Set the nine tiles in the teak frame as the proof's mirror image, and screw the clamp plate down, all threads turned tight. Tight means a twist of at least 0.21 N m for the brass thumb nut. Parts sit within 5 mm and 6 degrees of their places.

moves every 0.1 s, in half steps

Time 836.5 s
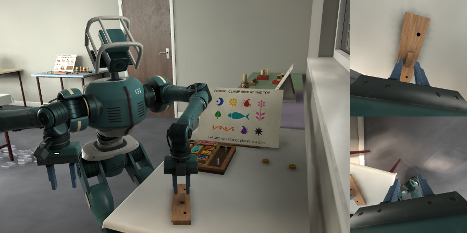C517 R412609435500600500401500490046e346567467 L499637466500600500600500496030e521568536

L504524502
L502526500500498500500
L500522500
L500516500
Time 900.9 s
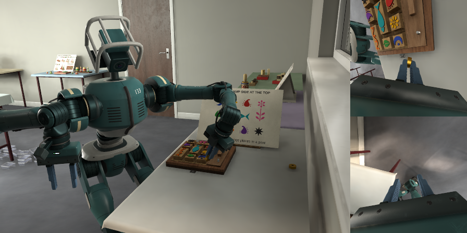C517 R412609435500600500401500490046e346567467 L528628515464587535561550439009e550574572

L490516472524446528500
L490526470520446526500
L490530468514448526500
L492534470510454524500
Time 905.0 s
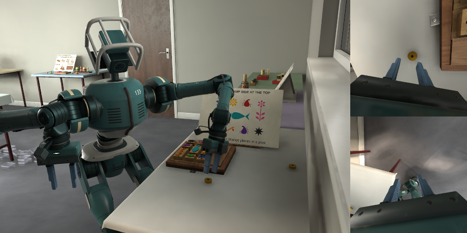C517 R412609435500600500401500490046e346568466 L527637500483597483565524572042e553567582

L492498508536436470500
L492498506534448480500
L494500504522468490500
L498500502508486496500
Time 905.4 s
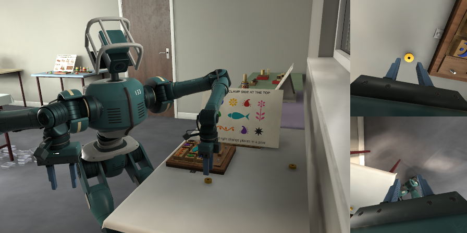C517 R412609434500600500401500490046e346568466 L525636501499600500540500592042e547559570

hold
L500500500
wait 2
Re498490500 L496516502e500500492
L494534502
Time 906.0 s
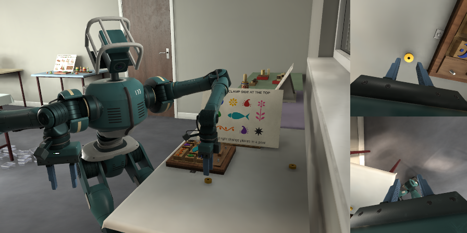C517 R412609435500600500401500490046e346567467 L525637501500600500539500592042e547559569

L496544502
L500546500
L500532500
L500518500
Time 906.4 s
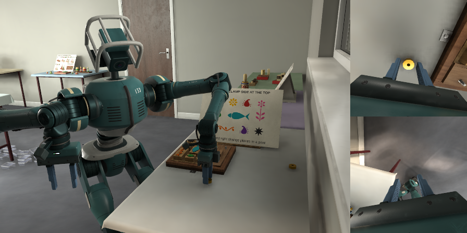C517 R412609435500600500401500490046e346567467 L525646501499600500539500592042e547563567

hold
L500502500
L500500500500500500475
hold
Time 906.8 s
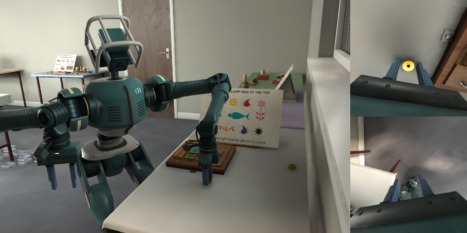C517 R412609435500600500401500490046e346567467 L525647501500600500539500592041e547563567

hold
hold
hold
hold
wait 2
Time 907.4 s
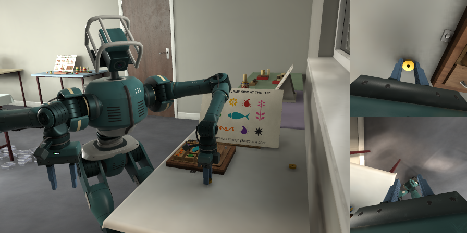C517 R412609435500600500401500490046e346567467 L525647501500600500539500592029e547563567

L500486500
L500470500
L500446500500496500500
L502430506502488500500
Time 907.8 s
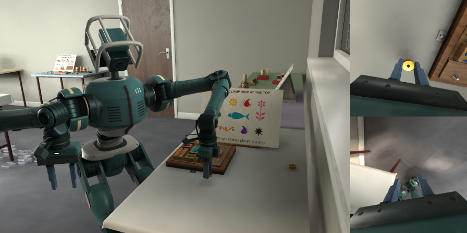C517 R412609435500600500401500490046e346567467 L525639501500600500537500593029e547560568

L512430522502460500500
L520442538502434500500
L526462552502420500500e509468556
L529478560502416500500e509474562
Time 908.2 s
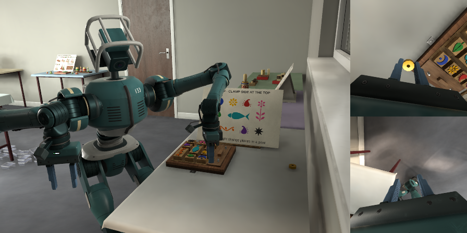C517 R412609435500600500401500490046e346567467 L529628511500600500487500599029e549553578

L533490564502416498500
L533498566502420500500
L533508570500430500500
L533516570500446500500e515530576
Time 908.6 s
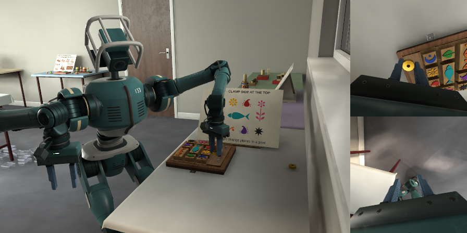C517 R412609435500600500401500490046e346567467 L537628526500600500436500577029e551552594

L526522552502470500500e513536558
L516528530502490500500e506522526
L508520512e502510508
L502510504
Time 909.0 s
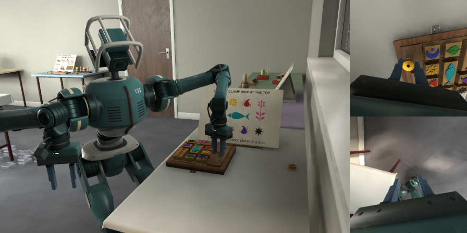C517 R412609435500600500401500490046e346567467 L540633532500600500430500571029e553557602

hold
hold
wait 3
L500502500
L500508498
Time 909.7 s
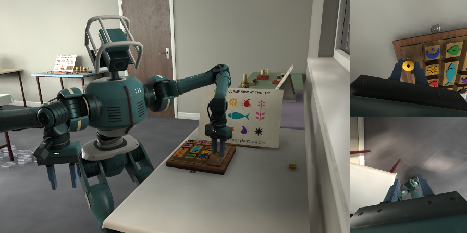C517 R412609435500600500401500490046e346567467 L540634532500600500430500571029e553558602

L500512498
L500510500
L498510500
L498510500
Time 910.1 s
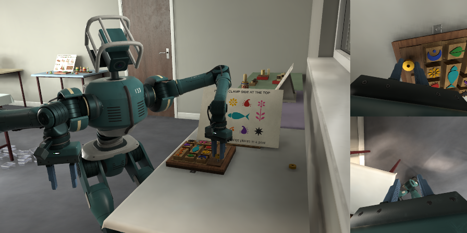C517 R412609435500600500401500490046e346567467 L540636531500600500430500571029e553558601

L500510500
L500510500e504516502
L500510500e504518502
L500510500e502510500
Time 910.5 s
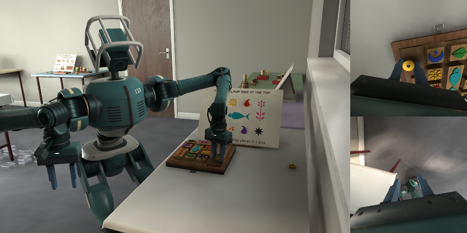C517 R412609435500600500401500490046e346567467 L540638531500600500430500571029e554561601

L500504500e502508502
Le502506502
hold
hold
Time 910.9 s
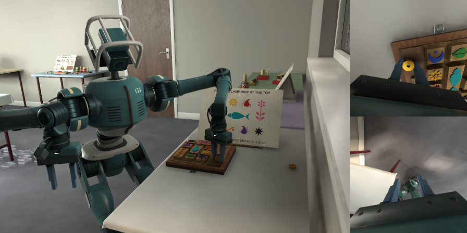C517 R412609435500600500401500490046e346566467 L540638531500600500430500571029e554562601

L500502500500548500500
L500502500500598500500
L500502500500616500500e500500500
L502502498498618500500
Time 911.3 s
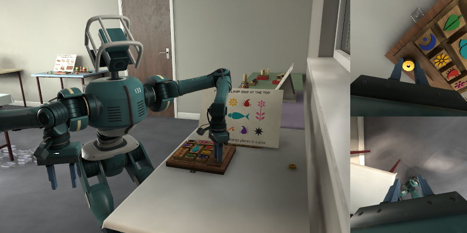C517 R412609435500600500401500490046e346567467 L539638532500600501491499600029e554563602

L502502498498620500500
L502502496498620500500e500502498
L502502496498618500500
L502502496498618502500
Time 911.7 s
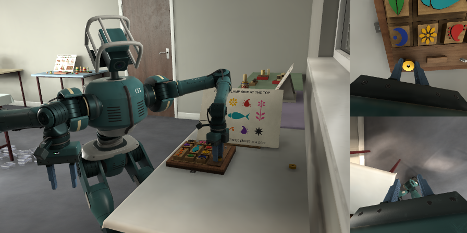C517 R412609435500600500401500490046e346567467 L540638532500600501572499569029e555563602

L500502494498620502500e500502496
L500502494498620500500
L500502494496618502500
L498502492498618502500
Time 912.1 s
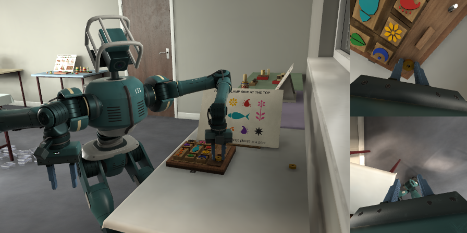C517 R412609435500600500401500490046e346567467 L540639532501600501599500488029e555564602

L498502492498620502500e500500496
L496502492498620502500e500498498
L496502494498620504500e500500498
L494502494498620504500
